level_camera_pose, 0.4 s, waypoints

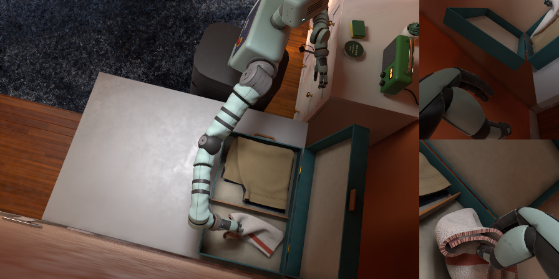R 197 1402 92, 35 93 -10, 90 -36 -24, 4, tips 14 34 102, 19 49 105, 5 51 105. L 587 1350 733, 7 88 -47, -15 47 87, 45, tips 13 -10 104, 18 -68 105, 3 -68 105. Base. Camera 1495, 6 95 31, 100 -7 0
R549851273535593490590464476004t500500500i500500500m500500500 L647837433507588453485547587045t500500500i500500500m500500500 B500500500

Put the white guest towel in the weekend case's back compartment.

R545856274536593489589462476000t503524487i497481491m500489495 L647837433507588454486547587045i500499500m500499500
